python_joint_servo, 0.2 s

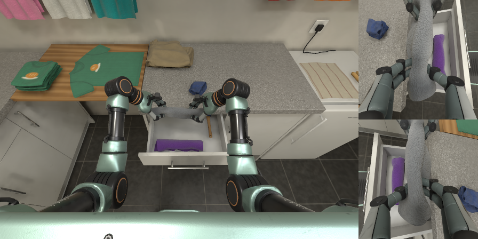R joints 19 -8 94 25 -97 4, 558 -62 244, 21 55 -81, 97 0 26, 18, tips 0 -23 145, 12 12 147, -12 13 147. L joints 20 -6 92 28 -98 5, 562 76 245, 20 -55 -81, -97 0 -24, 18, tips 0 20 145, 12 -16 147, -12 -16 147. Torso joints 840. Base. Head 0 56. Camera 125 0 830, 56 0 -83, 0 -100 0
right.servo_j([0.333, -0.144, 1.636, 0.439, -1.690, 0.063])
right.gripper.move(0.018)
right.move_thumb(0.000, -0.023, 0.145)
right.move_index(0.012, 0.012, 0.147)
right.move_middle(-0.012, 0.013, 0.147)
left.servo_j([0.357, -0.100, 1.613, 0.483, -1.704, 0.080])
left.gripper.move(0.018)
left.move_thumb(0.000, 0.020, 0.145)
left.move_index(0.012, -0.016, 0.147)
left.move_middle(-0.012, -0.016, 0.147)
torso.move(0.840)
base.move(0.000, 0.000, 0.000)
head.move(0.000, 0.980)

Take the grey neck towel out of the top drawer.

right.servo_j([0.347, -0.137, 1.655, 0.458, -1.705, 0.078])
right.gripper.move(0.003)
right.move_thumb(0.000, -0.012, 0.141)
right.move_index(0.012, 0.002, 0.143)
right.move_middle(-0.012, 0.004, 0.144)
left.servo_j([0.373, -0.095, 1.628, 0.502, -1.720, 0.089])
left.gripper.move(0.003)
left.move_thumb(0.000, 0.008, 0.142)
left.move_index(0.012, -0.006, 0.144)
left.move_middle(-0.012, -0.006, 0.144)
